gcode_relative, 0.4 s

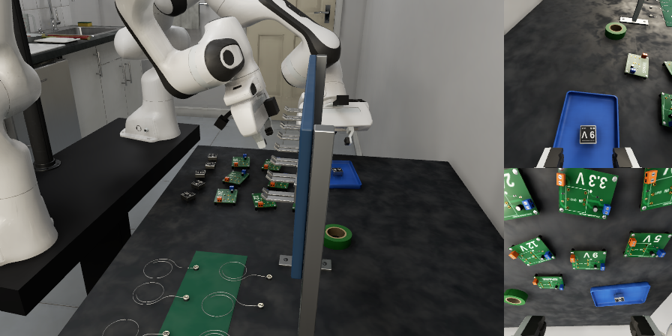R 542 -59 929, 39 0 -92, 0 100 0, 75. L 712 55 891, 24 -71 -67, -95 -31 -1, 44. Camera 720 -968 1274, -20 88 -42, 97 23 1

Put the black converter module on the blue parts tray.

T1 G91 G1 X0.0 Y0.1 Z0.0
T2 G91 G1 X-6.0 Y18.3 Z31.3 A-0.1 B0.3 C0.2 S43.6
